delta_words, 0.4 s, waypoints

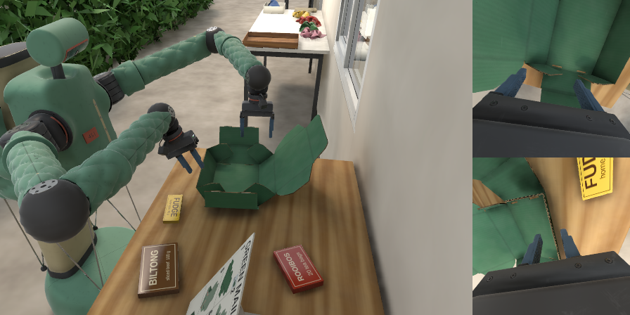R -141 652 979, 46 89 -3, -89 46 6, 37. L 75 615 1147, -1 98 -17, -100 0 6, 94. Base. Camera 753, 0 53 85, 100 0 0

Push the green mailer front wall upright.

R right 2 down 10 close 5 B500500500
